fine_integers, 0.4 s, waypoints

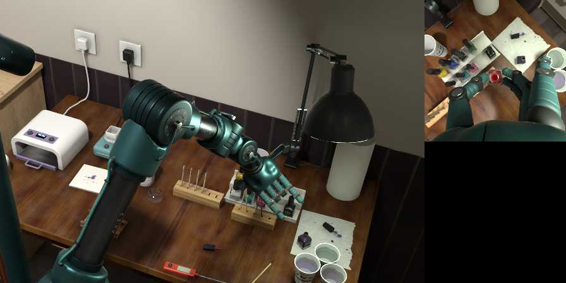R 652 217 168, 56 5 -82, 9 -100 0, 26, tips 0 -23 144, 35 84 143, 12 21 146, -12 21 147, -35 84 143. Camera -64 -776 1299, 35 69 -63, 91 -41 6
65179,21722,16789,-29688,-1367,-9225,2626,0,-2346,14400,3454,8391,14315,1152,2097,14631,-1151,2103,14652,-3454,8394,14313

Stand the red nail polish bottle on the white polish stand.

72923,25264,16727,-30571,6194,-9652,1152,0,-1219,14055,3454,8957,13919,1152,1123,14340,-1151,1044,14347,-3454,8957,13919
